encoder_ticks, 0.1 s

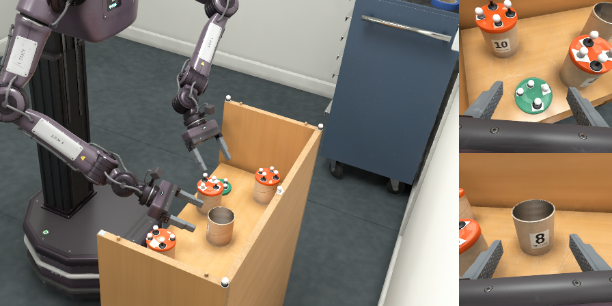R joints -8 36 -27 81 10 8 -146, 540 -269 70, 92 24 -32, 25 -97 0, 92. L joints 60 21 -118 91 8 -50 -86, 492 -39 86, 69 -29 -66, -39 -92 -1, 88. Torso joints 700. Camera 1012 -1321 1109, -28 76 -58, 91 41 9
1959,2456,1737,2965,2159,2145,387,92,2732,2288,701,3080,2140,1475,1066,88,700

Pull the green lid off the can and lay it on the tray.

1890,2563,1789,3148,2091,1976,450,107,2759,2292,672,3164,2230,1350,1055,110,700
